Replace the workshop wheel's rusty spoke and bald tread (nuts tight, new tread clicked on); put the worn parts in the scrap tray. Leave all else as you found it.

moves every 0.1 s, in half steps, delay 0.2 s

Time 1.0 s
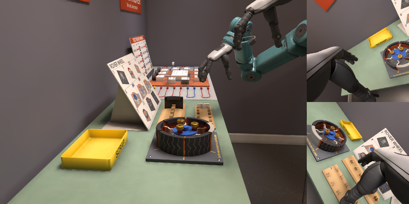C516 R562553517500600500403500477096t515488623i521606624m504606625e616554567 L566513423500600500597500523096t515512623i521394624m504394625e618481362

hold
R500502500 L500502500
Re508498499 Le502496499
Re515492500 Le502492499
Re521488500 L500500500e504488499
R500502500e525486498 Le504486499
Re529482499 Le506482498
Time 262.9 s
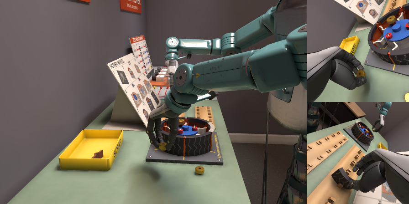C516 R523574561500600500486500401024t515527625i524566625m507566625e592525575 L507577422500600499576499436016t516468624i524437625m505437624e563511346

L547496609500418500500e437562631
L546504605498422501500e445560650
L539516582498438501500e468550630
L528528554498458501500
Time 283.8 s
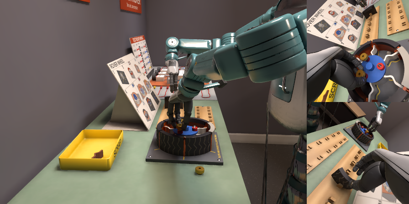C516 R523574561500600500486500401024t515527625i524566625m507566625e592525575 L521578452500600499546499411017t515469624i524438625m506437625e549509363

L498500501500572500500
L498500501500576500500e496540533
L501500502500584500500
L501500502500598500500
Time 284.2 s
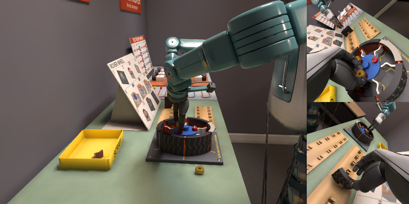C516 R523574561500600500486500401024t515527625i524566625m507566625e592525575 L520578452499600499497499400017t516469624i524437625m506437625e546506367

L501500502499610498500t499485495i498508498
L501500502499614498500
L501500502500614500500
L501500502498614501500e486480620
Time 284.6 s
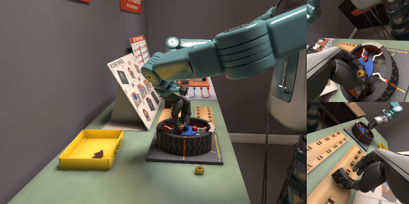C516 R523574561500600500486500401024t515527625i524566625m507566625e592525575 L520578452499600500434500424017t516469624i524437625m506437625e543513381

L503500501496616501500
L501498502496616501500
L503498501498614501500e505484582
L503500501498614501500
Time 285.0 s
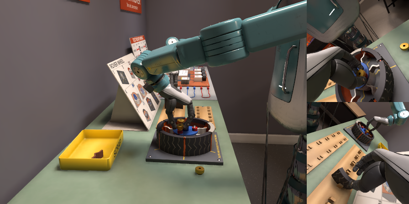C516 R523574561500600500486500401024t515527625i524566625m507566625e592525575 L520578452499600501400499507017t516469624i524437625m506437625e540510409

L503500501496594501500
L503498501496552501500
Lt498486496
hold
